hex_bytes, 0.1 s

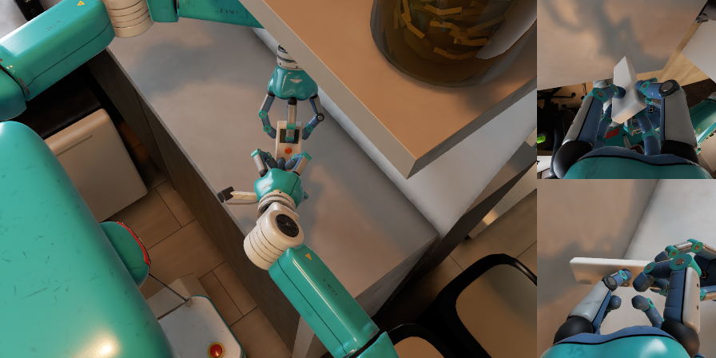R 15 850 449, 7 50 86, 73 -62 30, 5, tips 0 1 123, 19 0 91, 0 19 91, -19 0 91. L 30 816 495, -5 84 -54, 100 2 -6, 39, tips 0 25 122, 11 0 122, 0 -27 122, -14 0 123. Camera 983, -1 90 44, 100 1 0

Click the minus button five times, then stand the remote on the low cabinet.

800800800800800800F3B800800800800800800800800800800800800800800800800800800CE68008008008008008008008007F38018007F3
